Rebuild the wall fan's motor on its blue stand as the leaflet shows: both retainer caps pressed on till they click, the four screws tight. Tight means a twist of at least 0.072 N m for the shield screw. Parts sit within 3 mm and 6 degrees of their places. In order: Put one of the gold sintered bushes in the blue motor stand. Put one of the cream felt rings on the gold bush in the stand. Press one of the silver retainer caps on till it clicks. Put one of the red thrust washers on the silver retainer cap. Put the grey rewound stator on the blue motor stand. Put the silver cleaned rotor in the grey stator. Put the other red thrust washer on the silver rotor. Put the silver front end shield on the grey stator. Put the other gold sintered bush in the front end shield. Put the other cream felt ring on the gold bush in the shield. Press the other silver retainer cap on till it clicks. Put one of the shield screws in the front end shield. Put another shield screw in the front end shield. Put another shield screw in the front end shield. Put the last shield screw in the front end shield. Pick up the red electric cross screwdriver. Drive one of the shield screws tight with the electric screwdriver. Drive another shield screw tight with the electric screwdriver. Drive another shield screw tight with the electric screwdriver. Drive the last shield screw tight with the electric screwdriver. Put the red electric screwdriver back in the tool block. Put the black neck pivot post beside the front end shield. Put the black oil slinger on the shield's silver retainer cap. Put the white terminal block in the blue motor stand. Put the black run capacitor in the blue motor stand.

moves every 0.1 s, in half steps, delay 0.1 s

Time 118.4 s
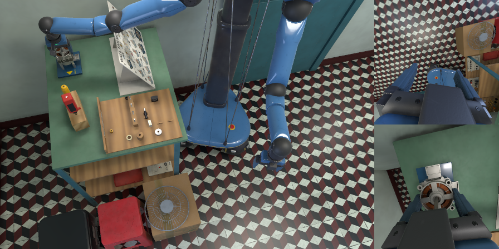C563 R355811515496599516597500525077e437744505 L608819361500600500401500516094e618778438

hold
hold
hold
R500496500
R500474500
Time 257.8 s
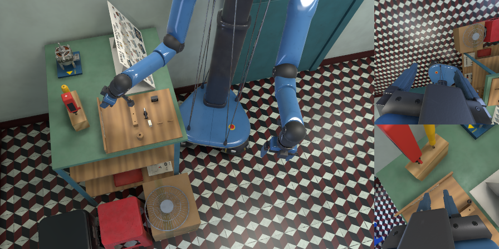C563 R423802433451586515529500596034e502756486 L608785361500600500401500516094e618744438

R590530505497568492500
R592530505497568492500
R598532502495566493500
R600534502495564495500
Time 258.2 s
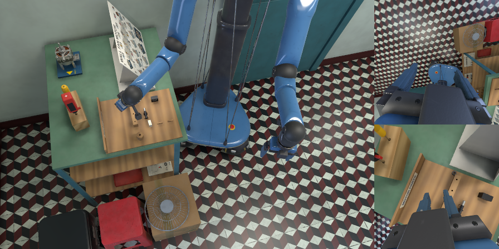C563 R443808434467588534573501569034e503755483 L608785361500600500401500516094e618744438

R599534500495560495500
R587528500495548495500
R569522501497534496500
R545516501497520496500
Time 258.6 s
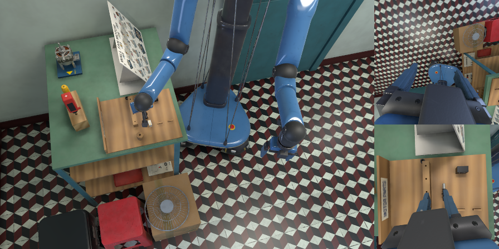C563 R463815434484590540594501535034e506756482 L608785361500600500401500516094e618744438

hold
R504500499500502498500
hold
hold
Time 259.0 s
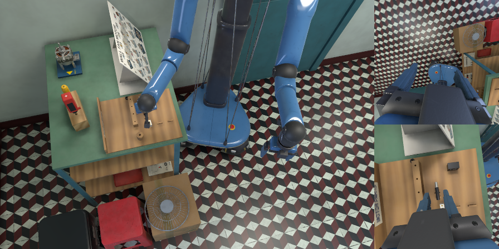C563 R467816434488591541596500529034e507756482 L608785361500600500401500516094e618744438

hold
R498500500
R498500498
hold
R500500500
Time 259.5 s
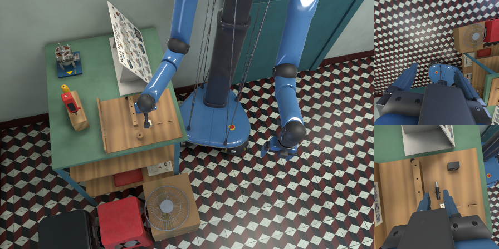C563 R466817434488591541596500529034e507756482 L608785361500600500401500516094e618744438

hold
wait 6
R497518507500504500500
R496534513498506500500
R496540515498504500500
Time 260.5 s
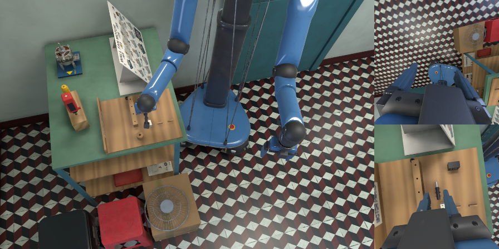C563 R466819435489591541596500527034e507756483 L608785361500600500401500516094e618744438

R496540513500504502500
R497542507
R500542502
R500526500
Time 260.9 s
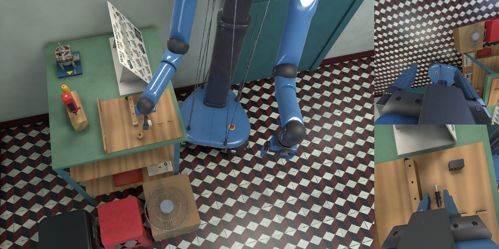C563 R465829437489590541597500525034e506756482 L608785361500600500401500516094e618744438

R500508500
hold
R500500502500500500466
hold
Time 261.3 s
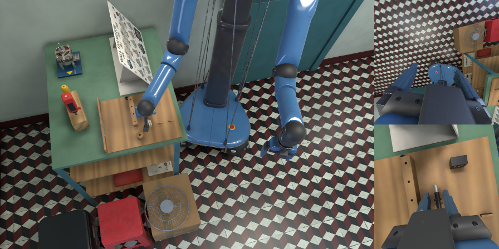C563 R465831437489591541597501525034e506755482 L608785361500600500401500516094e618744438

hold
hold
hold
hold
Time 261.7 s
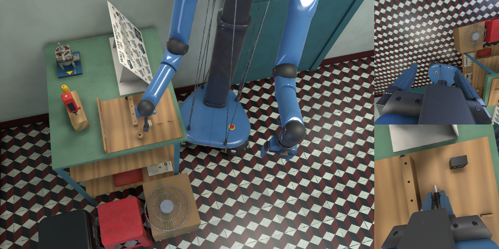C563 R465831437489590541597500525019e506755482 L608785361500600500401500516094e618744438

hold
hold
R500498500500500500516
hold
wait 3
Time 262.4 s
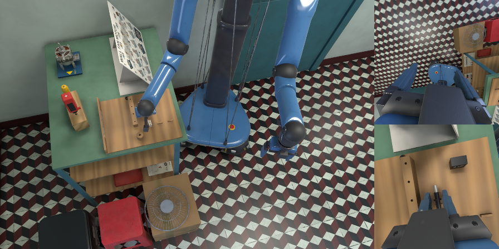C563 R465831437489590541597500525035e506755482 L608785361500600500401500516094e618744438

hold
R502486498
R503460491
R504440487
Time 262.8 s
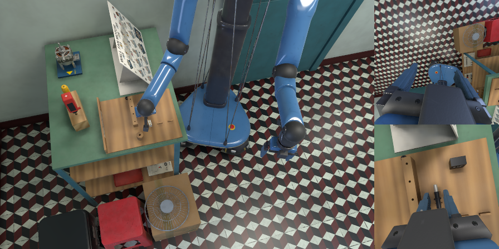C563 R466827436489591541597501525035e506756482 L608785361500600500401500516094e618744438

R504434487
R519450505498500500500
R542480536
R547496565495500505500
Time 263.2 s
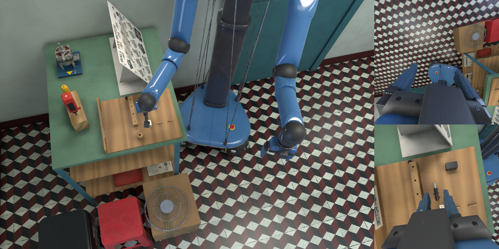C563 R469817436489591540597501525035e508756484 L608785361500600500401500516094e618744438

R530492584488500510500
R492488572489500508500
R445492534495500505500
R434500481504500499500
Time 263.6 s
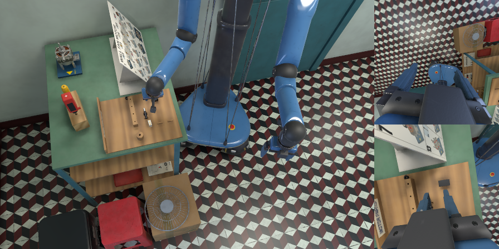C563 R469815451483593533596509525035e516759502 L608785361500600500401500516094e618744438

R460508432513500492500
R492508414514500489500
R512504427509500492500
R519502456
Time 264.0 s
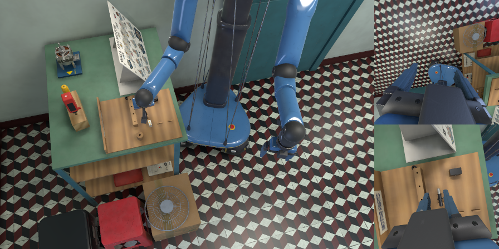C563 R465817436489591541597500525035e507756484 L607785360500600500401500516094e618744438

hold
R504498501
hold
hold
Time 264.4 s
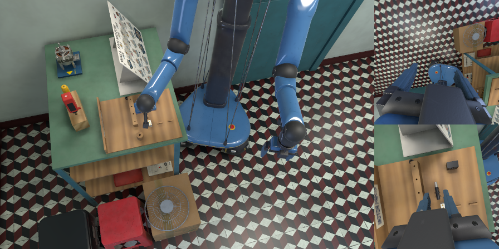C563 R467817434489591541597500525035e507756482 L608785361500600500401500516094e618744438

hold
hold
R500500498
hold
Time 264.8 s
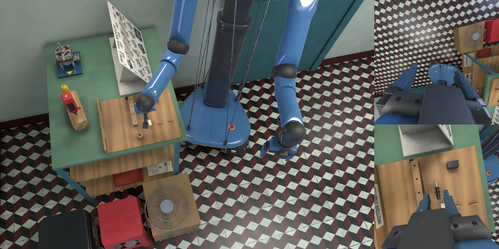C563 R466817433489591541597500525035e507756482 L608785361500600500401500516094e618744438

hold
hold
hold
hold
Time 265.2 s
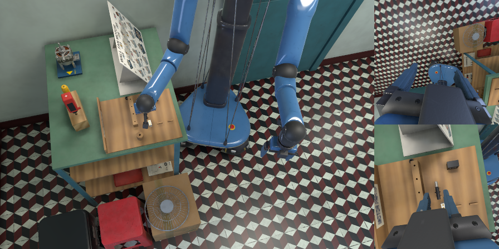C563 R466817434489591540597500525035e507756482 L608785361500600500401500516094e618744438

hold
R500500500
hold
hold
R497516507
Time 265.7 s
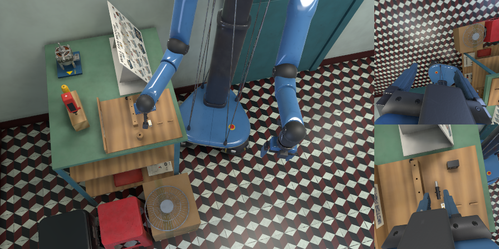C563 R466817433489591541597500525035e507756482 L608785361500600500401500516094e618744438

R496532513
R496538515
R496538513500502500500
R497542509
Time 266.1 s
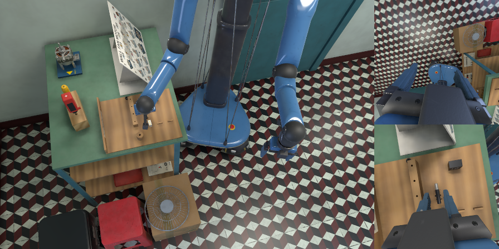C563 R465824436489591541597500525035e507756482 L608785361500600500401500516094e618744438

R498542502
R500528500
hold
hold
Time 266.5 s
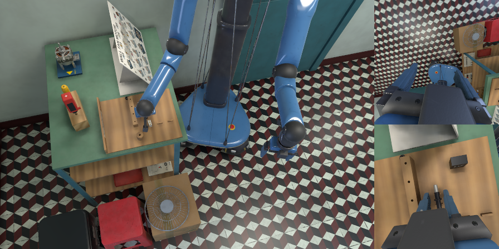C563 R465831436490591541597500524035e506755481 L608785361500600500401500516094e618744438

R500498502500500500465
hold
hold
hold
hold
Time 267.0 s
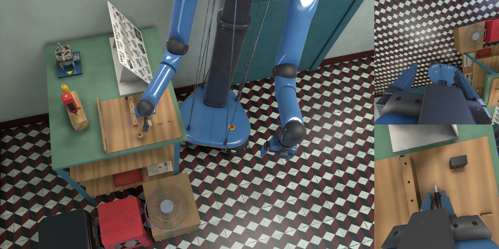C563 R465831437490591541597500524019e506755481 L608785361500600500401500516094e618744438

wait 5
R502498500
hold
R500498502
hold
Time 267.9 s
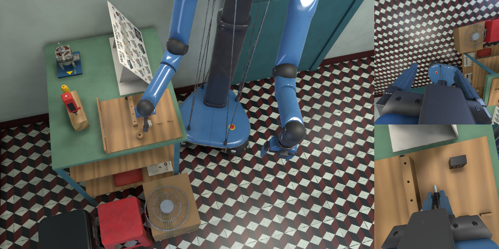C563 R465831437490591541597500524019e506755481 L608785361500600500401500516094e618744438

hold
R500476502
R496454503
R468450517
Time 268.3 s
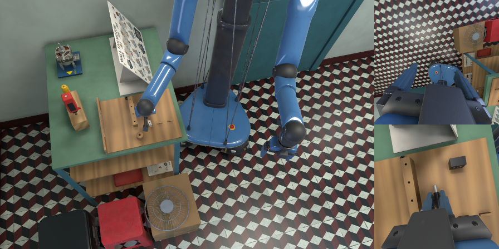C563 R465827437490591541597500524019e506756483 L608785361500600500401500516094e618744438

R439456535
R422458543
R415460547
R410460545
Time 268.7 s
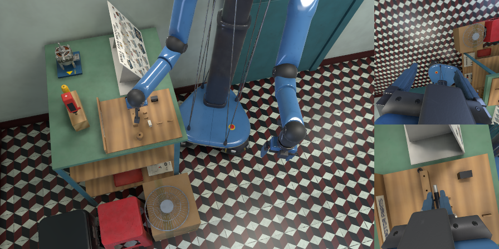C563 R452818444490591541597500524019e503756486 L608785361500600500401500516094e618744438

R410462545
R410464545
R408464546
R408466546
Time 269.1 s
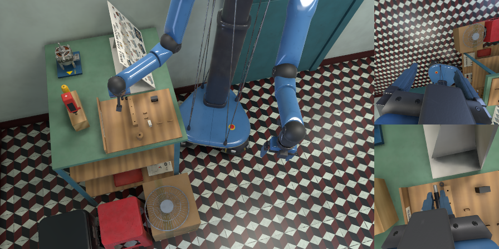C563 R434811453490591541597500524019e497755485 L608785361500600500401500516094e618744438

R409468548
R409468548
R409468548
R408468546
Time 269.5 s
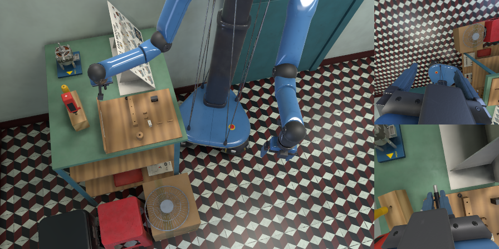C563 R414803464490591541597500524019e486751484 L608785361500600500401500516094e618744438

R410470545
R409470548
R409468548
R409468548
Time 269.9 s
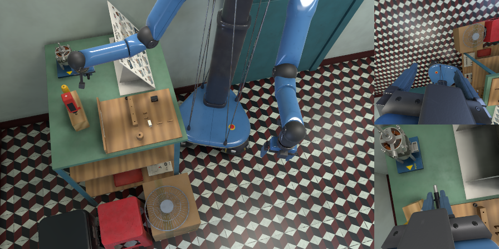C563 R391796476490591541597500524019e468742484 L608785361500600500401500516094e618744438

R411468547
R410468545
R412468543
R429472536
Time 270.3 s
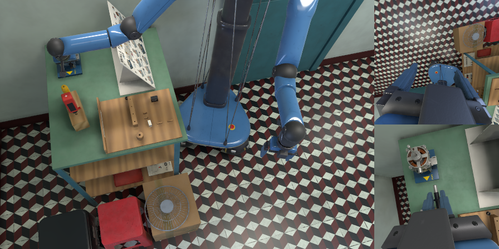C563 R373790485490591541597500524019e455731485 L608785361500600500401500516094e618744438

R448478527
R474488512
R492494503
hold
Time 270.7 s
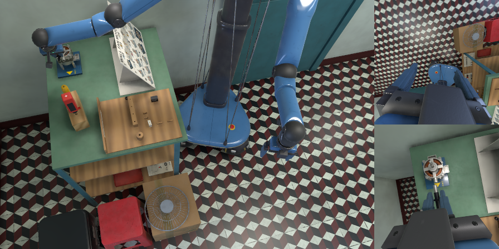C563 R361786491490591541597500524019e443718486 L608785361500600500401500516094e618744438

hold
L500500500
R500508500e502510500 L500508500e500508500
R500524500e502526500 L500522500e500522500
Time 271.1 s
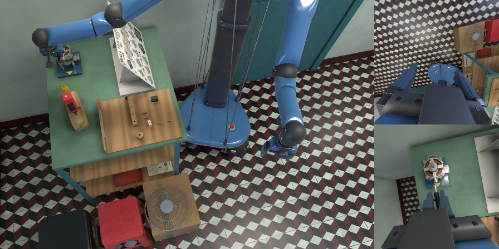C563 R361786491490591541597500524019e444718486 L608785361500600500401500516094e618745438

R500538500e502538500 L500536502e500538500
R500548500e500542500 L500548500e500544502
R500552500e498540500 L500554500e500544502
R500546500e500540500 L500548500e500542502
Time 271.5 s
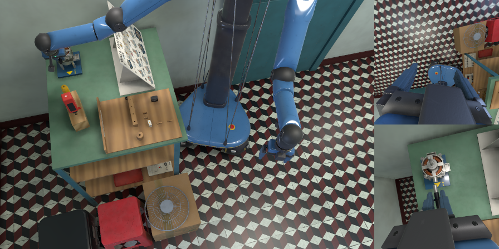C563 R361794491490591541597500524019e443725486 L608793361500600500401500516094e618751438

R500540500e500542500 L500542500e500542500
R500542500e500544500 L500542500e500542500
R500542500e500544500 L502542502e500544500
R500538500e502546502 L502538500e500542500
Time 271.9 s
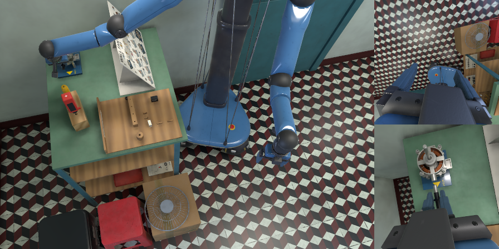C563 R361805491490591541597500524019e443736486 L608805361500600500401500516094e618763438

R500528500e504550501 L500528500e500540498
R502514500 L500514500
hold
hold
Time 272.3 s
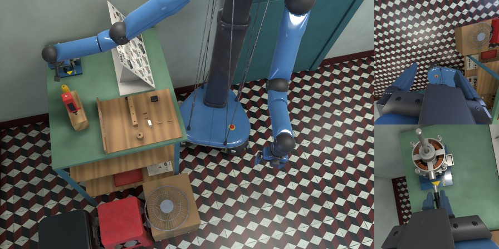C563 R361811491490591541597500524019e444743486 L608810361500600500401500516094e618769438

R500500502
L500500502
hold
hold
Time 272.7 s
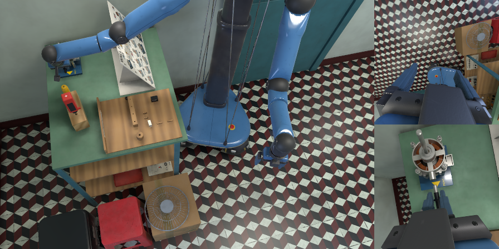C563 R361810491490591541597500524019e443742486 L608810361500600500401500516094e618769438

hold
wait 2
R497492509
R494484515
R496488515
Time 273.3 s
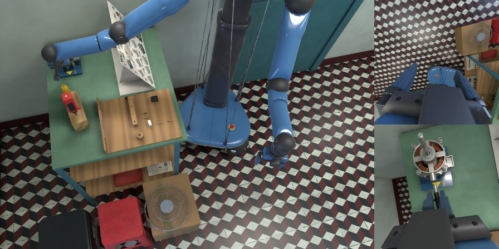C563 R361809492490591541597500524019e443742487 L608810361500600500401500516094e618769438

R498496511
R498500511
R498498511
R496498515
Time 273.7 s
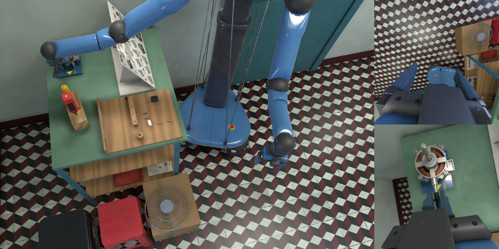C563 R360809495490591541597500524019e443742488 L608810361500600500401500516094e618769438

R494498523500498502500
R496498523
R497498517
hold
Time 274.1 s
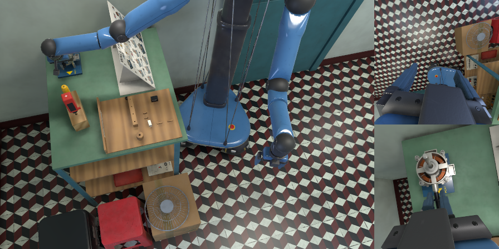C563 R359809499489591541597501525019e443743490 L608810361500600500401500516094e618769438

R499498504
hold
hold
hold
R500498502500500500511
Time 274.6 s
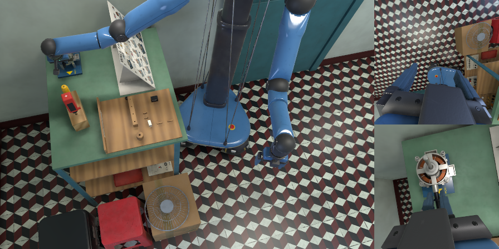C563 R359809499489591541597500525019e443743490 L608810361500600500401500516094e618769438

hold
hold
hold
R500496500
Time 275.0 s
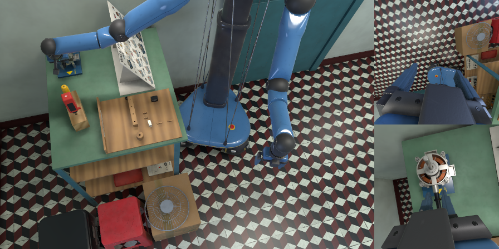C563 R359808499489591540597500525030e443743491 L608810361500600500401500516094e618769438

R500478500
R500462500
R502472500
hold
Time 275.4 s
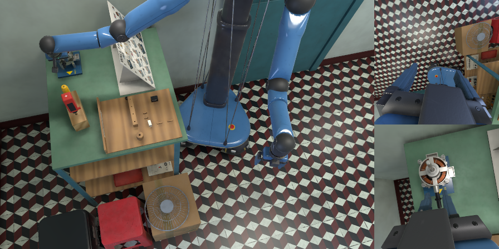C563 R359803499489591540597501525030e444744491 L608810361500600500401500516094e618769438

hold
hold
L500498500
R500490500e500488500 L500488500e500490500
R500472500e500472500 L500472500e500472500
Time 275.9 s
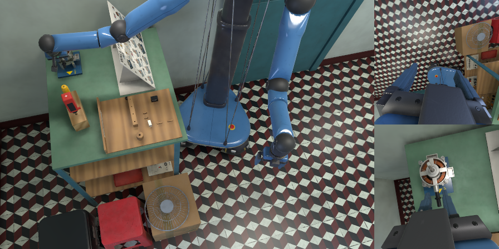C563 R359803499489591541597500525030e444744491 L608810361500600500401500516094e618769438

R502460502e500460500 L500462500e500460500
R502460502e500458500 L502460500e500458500
R500468502e500466500 L502468502e500468500
R500484500
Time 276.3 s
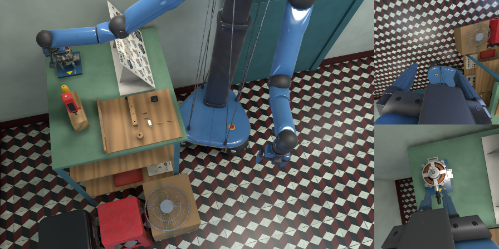C563 R359794499489591541597500525030e444735491 L608801361500600500401500516094e618759438

L498498500
hold
hold
hold
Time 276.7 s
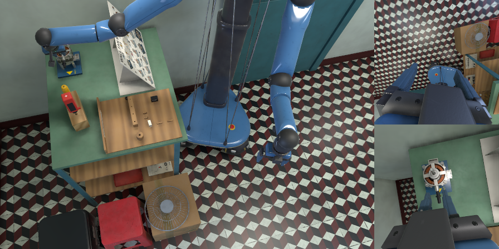C563 R359794499489591541597500525030e444735491 L608801361500600500401500516094e618759438

R521490466
R541482430
R552480410
R558480407502502500497
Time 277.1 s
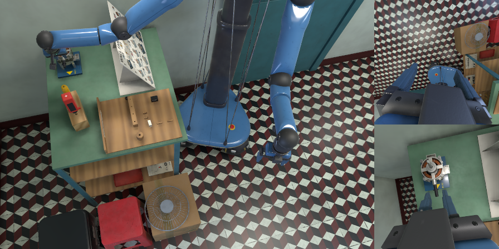C563 R365791489489591540597501525030e450741485 L608800361500600500401500516094e618759438

R561482407
R564486410500500498500
R567494416498494498500
R574502419495490497500
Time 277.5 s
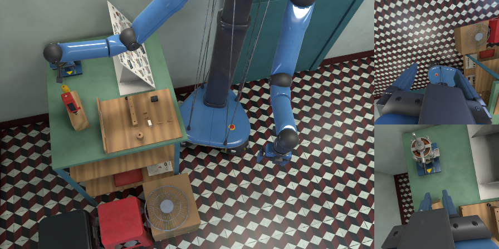C563 R377788471489591541597501525027e456745479 L608801361500600500401500516094e618759438

R582514430495482495500
R588528443493476493500
R593542460492470491500
R594552478492468491500
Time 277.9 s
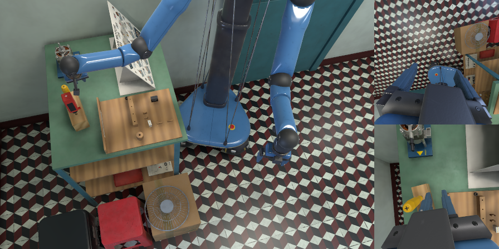C563 R394791455486592536593499538027e469754475 L608800361500600500401500516094e618759438

R592560495492466491500
R592564505492464489500
R589566513492466489500
R586568516492468489500
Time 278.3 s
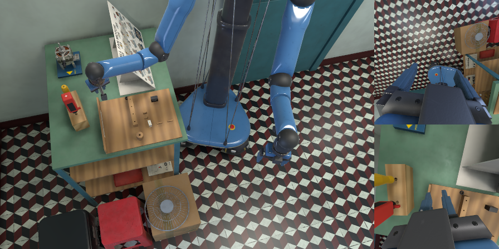C563 R417805453485596525577496563027e492769486 L608800361500600500401500516094e618759438

R584568518494470489500
R581566521496472490500
R564554518497480492500
R545540513497488494500
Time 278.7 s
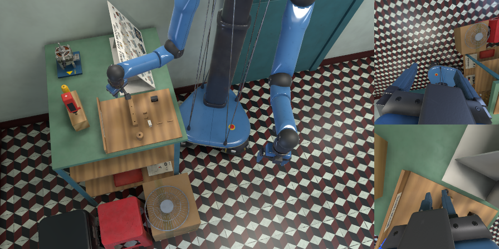C563 R435820457487597518561493579027e507774496 L608800361500600500401500516094e618759438

R524522508
hold
hold
hold
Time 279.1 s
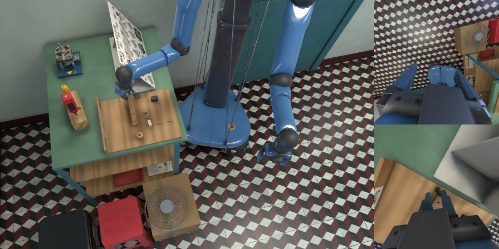C563 R440824459488598517558493581027e509774498 L608800361500600500401500516094e618759438

hold
hold
hold
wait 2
R497510507
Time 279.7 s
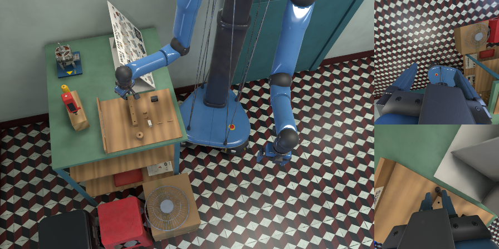C563 R440824459488598517558493581027e509774498 L608800361500600500401500516094e618759438

R494522511
R494528511502500502500
R495528507
R499528504
